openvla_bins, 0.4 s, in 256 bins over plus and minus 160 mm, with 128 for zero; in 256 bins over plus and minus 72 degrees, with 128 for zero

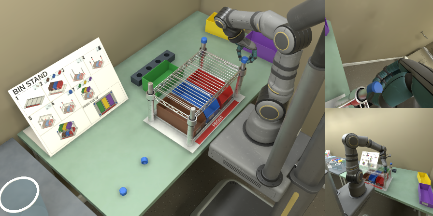R 334 -198 1424, -1 66 75, 98 15 -12, 17, tips 14 23 104, 18 53 105, 2 52 105. Base. Camera 1146, 1 -67 -74

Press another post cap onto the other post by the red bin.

128 124 124 128 128 128 13 126 105 137 128 142 133 127 136 131 128 128 128
